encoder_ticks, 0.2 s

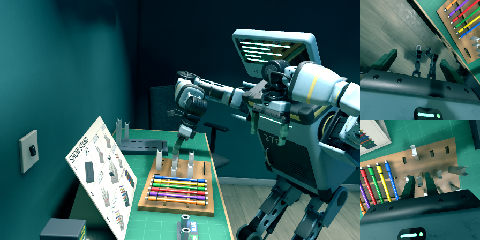R joints 138 45 -106 121 -100 88 -70, 493 -227 112, 28 -20 -94, -58 -82 0, 26. L joints 153 42 -88 114 122 -101 76, 398 169 289, 0 0 -100, 0 -100 0, 110. Torso joints 353. Base. Camera 1175 856 601, -52 -81 -27, -85 52 6
3622,2564,840,3425,905,3045,1255,26,3786,2527,1044,3351,3431,904,2911,110,353,0,0,2048

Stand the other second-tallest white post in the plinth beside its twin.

3622,2564,841,3425,906,3045,1255,3,3786,2527,1044,3351,3431,904,2911,110,353,0,0,2048
